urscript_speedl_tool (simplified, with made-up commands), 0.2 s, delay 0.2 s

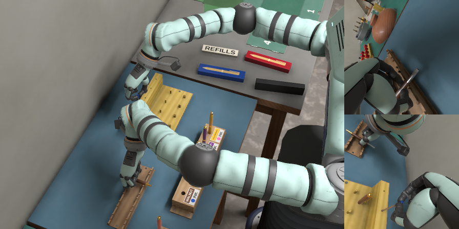R -106 1036 883, 0 100 0, -79 0 -62, 0, tips 15 31 90, 16 44 92, 5 37 58. L -107 1126 651, 21 98 -4, 39 -5 92, 0, tips 15 -29 90, 16 -47 91, 6 -37 56. Base. Camera 1999, 0 78 62, 100 0 0

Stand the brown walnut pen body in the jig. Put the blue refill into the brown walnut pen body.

right: speedl(in_tool([-0.003, 0.000, -0.050, 0.00, 0.00, 0.00]), a=5)
right: rq_move(255)
right: set_thumb([0.004, 0.009, 0.004])
right: set_index([0.001, -0.009, -0.002])
right: set_middle([0.000, 0.005, -0.007])
left: speedl(in_tool([-0.016, 0.000, -0.087, -0.03, 0.01, 0.05]), a=5)
left: rq_move(255)
left: set_thumb([0.000, 0.000, 0.000])
left: set_index([0.000, 0.000, 0.000])
left: set_middle([0.000, 0.000, 0.000])
set_base([0.000, 0.000, 0.00])
